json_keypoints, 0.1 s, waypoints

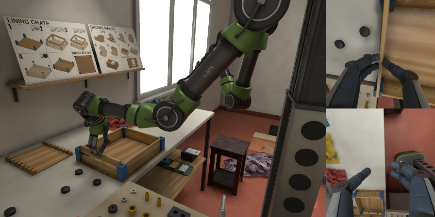R 377 -474 288, 8 -1 -100, -99 11 -8, 44, tips 0 -31 146, 12 30 146, -12 30 146. L 636 205 89, 2 13 -99, -15 -98 -13, 1, tips 0 10 144, 12 -9 146, -12 -8 146. Base. Camera 76 832 553, 37 -88 -31, -92 -39 2
{"right": {"points": [366.4, -472.5, 407.6, 408.0, -476.9, 290.8, 345.0, -470.2, 285.4], "thumb": [0.0, -30.9, 145.6], "index": [11.5, 29.8, 146.4], "middle": [-11.5, 29.8, 146.4]}, "left": {"points": [633.9, 189.6, 207.9, 634.8, 194.1, 87.5, 638.0, 215.1, 90.3], "thumb": [0.0, 9.9, 144.1], "index": [11.5, -8.7, 145.9], "middle": [-11.5, -8.5, 146.0]}, "base": [0.0, 0.0, 0.000]}

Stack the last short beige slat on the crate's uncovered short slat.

{"right": {"points": [366.1, -472.4, 407.6, 408.2, -476.7, 290.9, 344.7, -470.4, 285.3], "thumb": [0.0, -31.1, 145.9], "index": [11.5, 30.4, 146.9], "middle": [-11.5, 30.4, 146.9]}, "left": {"points": [634.5, 189.3, 192.3, 635.2, 195.1, 72.0, 638.1, 214.7, 74.6], "thumb": [0.0, -8.1, 135.1], "index": [11.5, 9.3, 136.9], "middle": [-11.5, 9.5, 136.0]}, "base": [0.0, -0.3, 0.000]}
